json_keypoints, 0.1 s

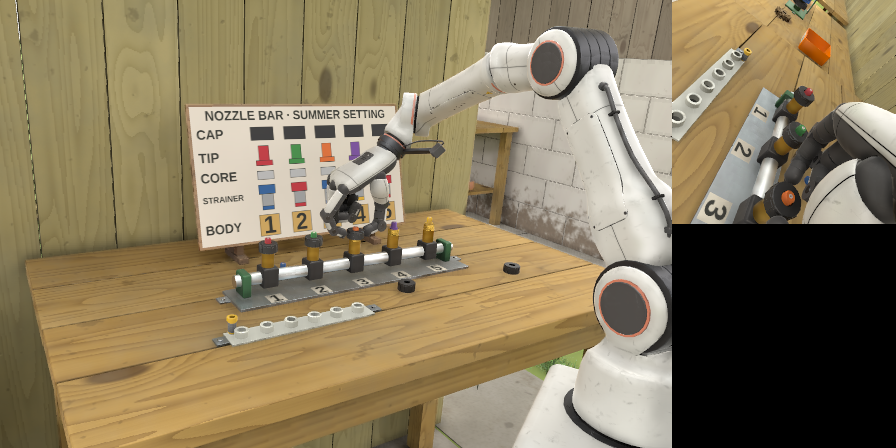R 622 -207 91, 3 1 -100, 55 83 3, 21, tips 24 37 155, 24 96 156, 9 62 105, -14 57 94, -31 55 85. Base. Camera 77 825 467, 48 -83 -29, -86 -51 5
{"arm": {"points": [618.5, -208.0, 210.9, 611.1, -223.9, 90.5, 633.8, -189.8, 91.5], "thumb": [24.0, 36.6, 154.6], "index": [24.2, 96.2, 156.4], "middle": [9.0, 61.6, 105.2], "ring": [-13.7, 57.0, 93.5], "little": [-30.5, 55.0, 84.8]}, "base": [0.0, 0.0, 0.000]}

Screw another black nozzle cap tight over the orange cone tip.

{"arm": {"points": [621.0, -209.8, 208.9, 618.9, -222.8, 88.4, 625.7, -189.7, 89.4], "thumb": [24.0, 41.5, 154.6], "index": [24.2, 91.3, 156.4], "middle": [9.1, 61.6, 104.9], "little": [-30.3, 55.0, 85.0]}, "base": [0.0, -0.1, 0.000]}
